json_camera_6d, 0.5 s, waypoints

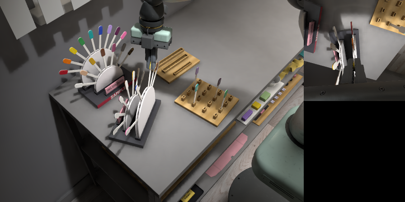R -2 -113 873, -1 77 64, 95 20 -23, 3. Camera 793, -4 -65 -76
{"arm": {"position": [-0.002, -0.113, 0.873], "rotation": [0.309, -0.605, 0.734, 0.951, 0.204, -0.233], "gripper": 0.003}}

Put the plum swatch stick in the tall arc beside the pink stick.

{"arm": {"position": [-0.002, -0.113, 0.873], "rotation": [0.309, -0.604, 0.734, 0.951, 0.204, -0.233], "gripper": 0.022}}
